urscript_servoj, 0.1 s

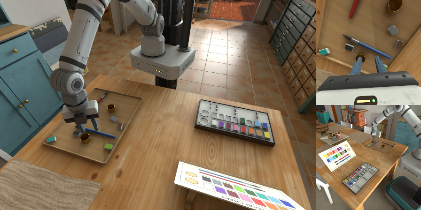R joints -9 47 85 1 48 -38, 671 94 66, 0 1 -100, -72 70 1, 38. Torso joints 454. Camera 866 519 574, -62 -36 -70, -52 86 1
servoj([-0.1514, 0.8284, 1.4830, 0.0099, 0.8311, -0.6546])
rq_move(166)
set_torso([0.454])

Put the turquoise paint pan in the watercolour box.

servoj([-0.0815, 0.8864, 1.3638, -0.0048, 0.8872, -0.7586])
